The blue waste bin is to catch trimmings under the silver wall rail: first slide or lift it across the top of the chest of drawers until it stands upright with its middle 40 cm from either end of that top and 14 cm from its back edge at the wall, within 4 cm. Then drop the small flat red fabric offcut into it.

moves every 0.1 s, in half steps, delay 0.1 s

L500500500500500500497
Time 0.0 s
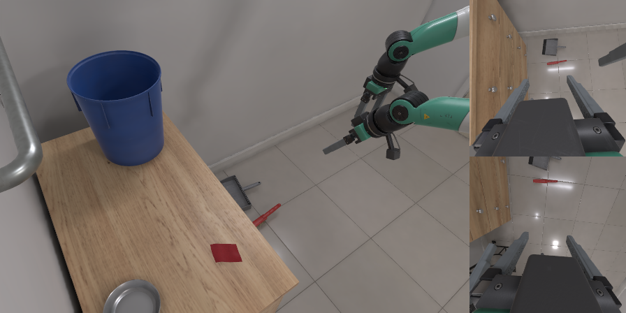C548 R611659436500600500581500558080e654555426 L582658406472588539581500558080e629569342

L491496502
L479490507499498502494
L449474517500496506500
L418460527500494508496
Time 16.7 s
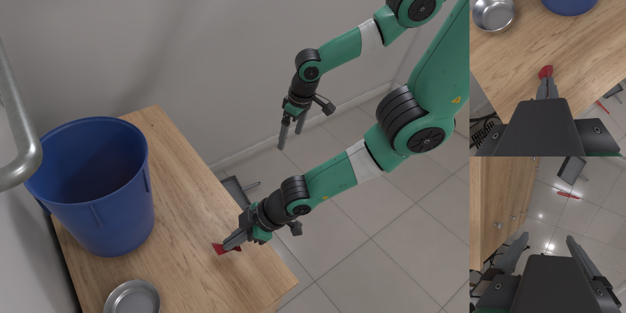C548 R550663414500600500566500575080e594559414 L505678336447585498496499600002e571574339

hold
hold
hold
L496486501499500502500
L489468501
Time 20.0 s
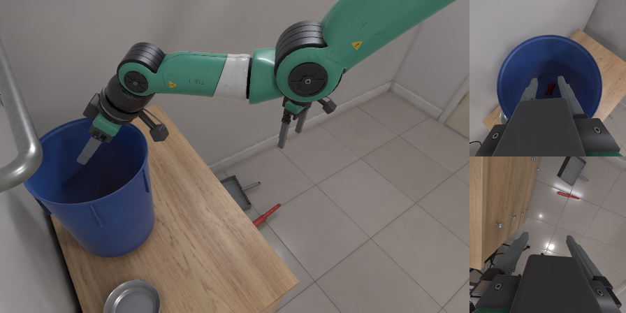C548 R550662414500600500566500575080e593557414 L433619356441581507512500599044e528557344

hold
hold
L504492499501500504500
L513484499502500509504
L535468500505500520500
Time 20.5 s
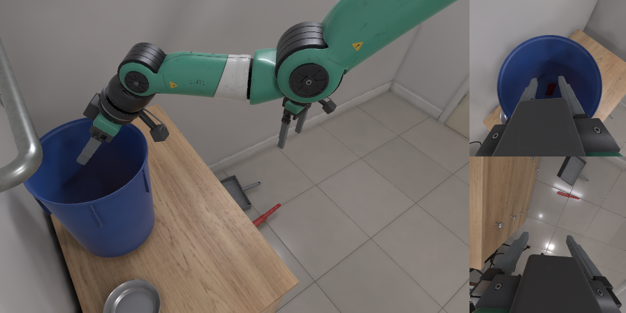C548 R550662414500600500566500575080e593557414 L433619356441580507512500599044e528557344

L561456497506500529503
L591458495506500531500
L610468492505500526500
L622490489
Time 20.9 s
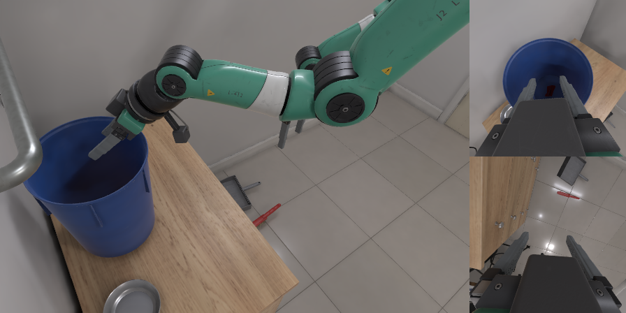C548 R550662414500600500566500575080e593557414 L442613355430571509512499599050e542566343

L627514486502500507504
L625538484501500496500
L621556482499500489500
L611574482499500483500
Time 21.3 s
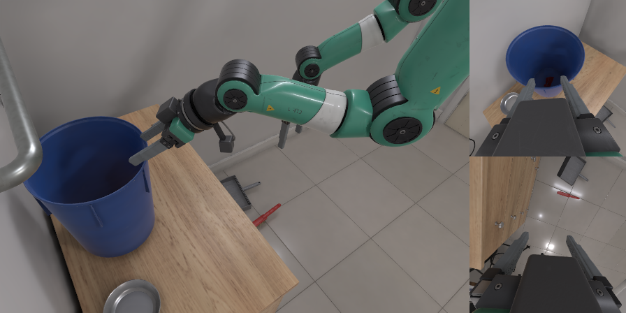C548 R550662414500600500566500575080e593557414 L462615354428569509512499599054e564573340

L599586480495500480504
L580588483495500480500
L558580485497500482500
L538562490498500487500
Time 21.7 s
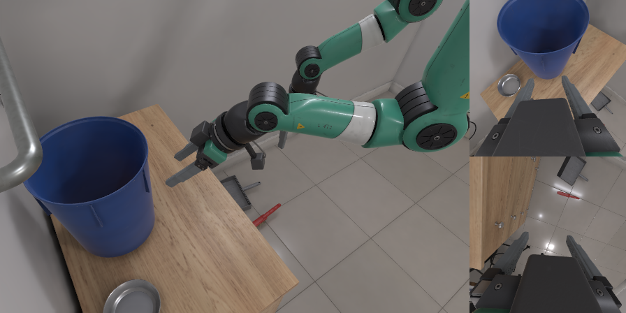C548 R550662414500600500566500575080e593557414 L477628351435576508512500599058e576573339

L523544492498500491500
L512526495
L505512497499500498503
hold
